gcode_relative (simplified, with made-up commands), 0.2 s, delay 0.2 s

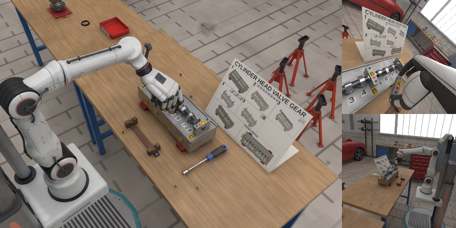R 524 -99 193, -1 -1 -100, 41 -91 0, 45, tips 21 21 177, 22 111 178, 9 64 89, -14 61 80, -31 60 72. Base. Camera -43 -783 1178, 43 49 -76, 75 -66 0

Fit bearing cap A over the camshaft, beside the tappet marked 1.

G91 G1 X13.9 Y30.9 Z8.2 A0.0 B-0.3 C8.3 S30.4
